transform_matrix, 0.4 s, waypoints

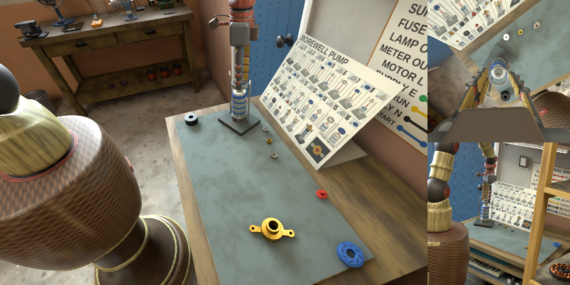R 635 -88 203, 0 1 -100, -77 -64 -1, 52. Base. Camera 218 -561 555, 36 59 -72, 81 -58 -8
matrix: 0.641 -0.768 0.003 0.635 -0.768 -0.641 0.005 -0.088 -0.002 -0.006 -1.000 0.203; gripper: 0.052
base: 0.000 0.000 0.000

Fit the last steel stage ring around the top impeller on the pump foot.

matrix: 0.641 -0.768 0.004 0.635 -0.768 -0.641 0.005 -0.088 -0.001 -0.006 -1.000 0.171; gripper: 0.048
base: 0.000 -0.001 0.000
